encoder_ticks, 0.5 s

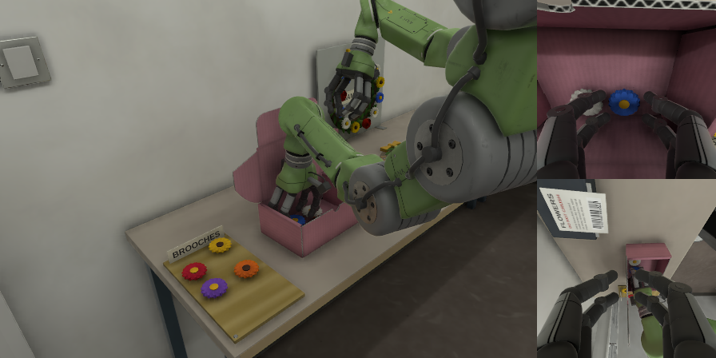R joints 12 20 59 30 152 146 -59, 601 -188 217, 0 48 -87, -100 1 0, 23, tips 18 -19 146, 18 20 146, -18 20 146, -18 -20 146. L joints -21 14 20 67 140 113 73, 562 29 24, 16 0 -99, 1 100 0, 52, tips 18 31 147, 18 -37 147, -18 -32 147, -18 32 147. Torso joints 714. Base. Camera -17 548 516, 71 -55 -45, -64 -76 -8
2186,2271,2723,2384,3781,3707,1374,23,18,-19,146,18,20,146,-18,20,146,-18,-20,146,1811,2203,2281,2814,3636,3336,2877,52,18,31,147,18,-37,147,-18,-32,147,-18,32,147,714,0,0,2048

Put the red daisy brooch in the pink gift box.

2185,2272,2721,2384,3781,3706,1375,23,18,-19,146,18,20,147,-18,20,147,-18,-20,147,1890,2103,2476,2877,3466,3644,2603,49,18,32,147,18,-32,147,-18,-32,147,-18,32,147,714,0,0,2048
